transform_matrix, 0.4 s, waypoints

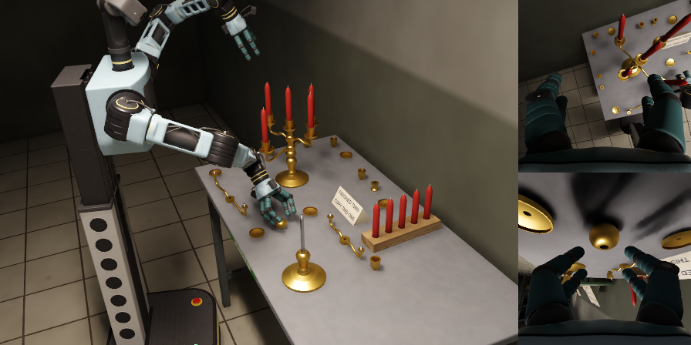R 502 -127 813, 43 -52 -74, 77 64 0, 53, tips 18 -35 131, 19 35 131, -19 35 131, -19 -35 131. L 462 320 1260, 45 10 -89, 0 -99 -11, 112, tips 19 66 131, 19 -66 131, -19 -66 131, -19 66 131. Base. Camera 366 -1599 1828, 4 87 -50, 99 -9 -7
right matrix: -0.479 0.766 0.427 0.502 0.567 0.642 -0.515 -0.127 -0.669 -0.005 -0.743 0.813; gripper: 0.053; thumb: 0.018 -0.035 0.131; index: 0.019 0.035 0.131; middle: -0.019 0.035 0.131; ring: -0.019 -0.035 0.131
left matrix: 0.891 0.000 0.454 0.462 -0.051 -0.994 0.099 0.320 0.451 -0.111 -0.885 1.260; gripper: 0.112; thumb: 0.019 0.066 0.131; index: 0.019 -0.066 0.131; middle: -0.019 -0.066 0.131; ring: -0.019 0.066 0.131
base: 0.000 0.000 0.000

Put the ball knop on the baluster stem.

right matrix: -0.480 0.766 0.427 0.502 0.568 0.643 -0.514 -0.127 -0.669 -0.005 -0.744 0.789; gripper: 0.054; thumb: 0.018 -0.036 0.131
left matrix: 0.891 0.000 0.454 0.462 -0.051 -0.994 0.099 0.320 0.452 -0.111 -0.885 1.260
